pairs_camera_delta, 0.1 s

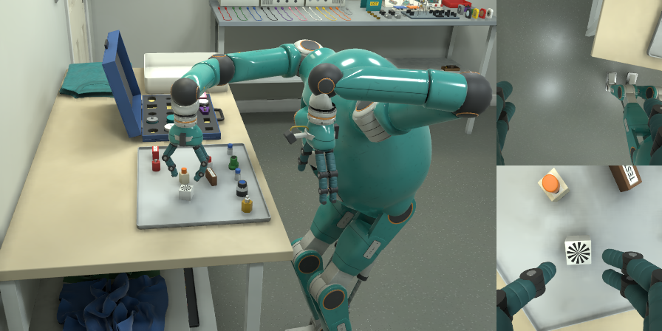R -169 21 1550, -4 88 47, 99 9 -8, 46, tips 0 -32 145, 12 31 147, -12 31 147. L 149 34 1272, -5 89 46, -30 -45 84, 126, tips 0 75 145, 12 -74 147, -12 -74 147. Base. Camera 827, 4 -88 -46

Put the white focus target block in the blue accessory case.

R: position x=+0 y=-1 z=+1 grip=+1 thumb thumb_x=+0 thumb_y=+0 thumb_z=+0 index index_x=+0 index_y=+0 index_z=+0 middle middle_x=+0 middle_y=+0 middle_z=+0 | L: position x=+0 y=-1 z=+0
